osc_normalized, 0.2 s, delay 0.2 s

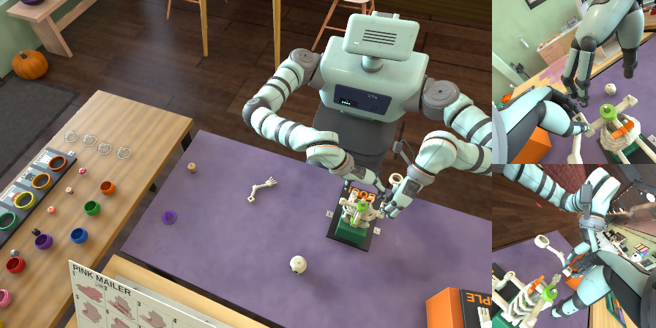R 540 89 279, 0 19 -98, -2 98 19, 73, tips 12 -3 105, 18 83 105, 4 82 105. L 543 157 246, -1 -28 -96, -100 1 1, 14, tips 13 -25 106, 19 -52 104, 3 -52 105. Base. Camera 1065 35 1098, -49 -28 -82, -40 91 -7

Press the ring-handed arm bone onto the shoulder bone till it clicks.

[0.000, 0.000, 0.000, 0.000, 0.000, 0.000, -0.81, 0.000, 0.000, 0.000, 0.000, 0.000, 0.000, 0.000, 0.000, 0.000, 0.002, -0.004, -0.011, 0.000, 0.000, 0.000, 1.00, 0.000, 0.000, 0.000, 0.000, 0.000, 0.000, 0.000, 0.000, 0.000, 0.000, 0.000, 0.000]
